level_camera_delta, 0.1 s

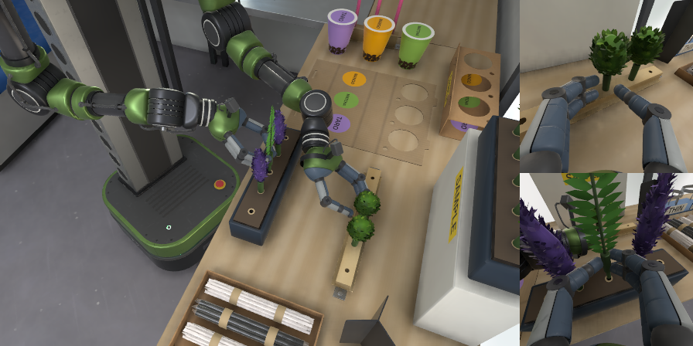R 0 627 516, 75 36 -55, -59 0 -81, 7, tips 0 -13 145, 12 11 147, -12 12 146. L 184 691 427, 56 34 -75, -80 0 -60, 21, tips 0 19 145, 12 -18 147, -12 -18 146. Base. Camera 1524, -2 80 60, 100 3 0

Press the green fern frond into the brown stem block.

R500504500500500500493t500512495i500489496m500490496 L500500500500500500499t500500500i500500500m500500500 B500500500
